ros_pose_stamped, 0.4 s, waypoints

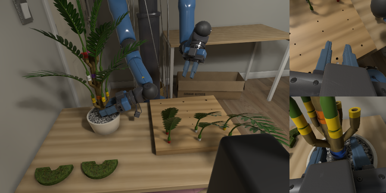R 622 -309 799, 7 -96 -26, -100 -7 0, 50. L 559 94 894, 49 -40 -77, -64 -77 0, 26. Base. Camera 1266 -165 1264, -84 6 -55, 11 99 -6
right_pose: {position: {x: 0.6216, y: -0.3089, z: 0.7995}, orientation: {x: 0.579, y: -0.543, z: 0.445, w: 0.414}}
right_gripper: {position: 0.0504}
left_pose: {position: {x: 0.5588, y: 0.0944, z: 0.8944}, orientation: {x: 0.885, y: -0.320, z: 0.319, w: 0.113}}
left_gripper: {position: 0.0258}
base: {forward: 0.0000, left: 0.0000, turn_left: 0.000}

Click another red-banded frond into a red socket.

right_pose: {position: {x: 0.6186, y: -0.2676, z: 0.8051}, orientation: {x: 0.585, y: -0.537, z: 0.447, w: 0.410}}
left_pose: {position: {x: 0.5628, y: 0.0913, z: 0.8924}, orientation: {x: 0.886, y: -0.312, z: 0.323, w: 0.111}}
base: {forward: 0.0000, left: -0.0001, turn_left: 0.000}
